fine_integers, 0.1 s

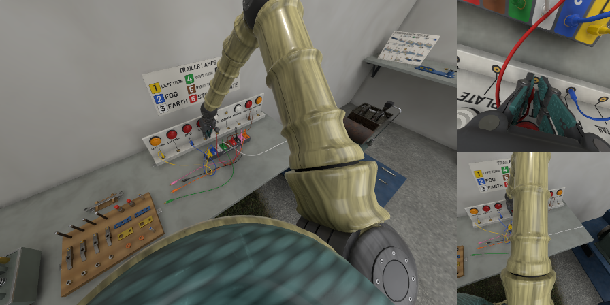R 837 -228 88, 32 5 -95, -14 99 0, 11. Base. Head -26 49. Camera 120 -35 745, 59 -29 -75, -44 -90 0
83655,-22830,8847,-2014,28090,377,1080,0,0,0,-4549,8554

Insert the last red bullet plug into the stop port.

83627,-22274,7512,-1996,28101,375,0,-4,0,-5,-4525,8555
